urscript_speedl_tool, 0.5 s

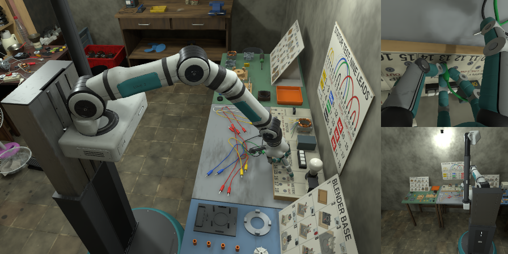R 331 962 861, 31 93 20, 74 -37 56, 7, tips 0 -9 142, 89 -28 145, 10 8 145, -9 8 145, -89 -29 145. Base. Camera 1017, -5 66 75, 100 7 0

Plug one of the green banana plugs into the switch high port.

speedl(in_tool([-0.003, -0.011, 0.015, 0.00, 0.00, 0.00]), a=5)
rq_move(240)
set_thumb([0.000, 0.000, 0.000])
set_index([0.000, 0.000, 0.000])
set_middle([0.000, 0.000, 0.000])
set_ring([0.000, 0.000, 0.000])
set_little([0.000, 0.000, 0.000])
set_base([0.000, 0.000, 0.000])
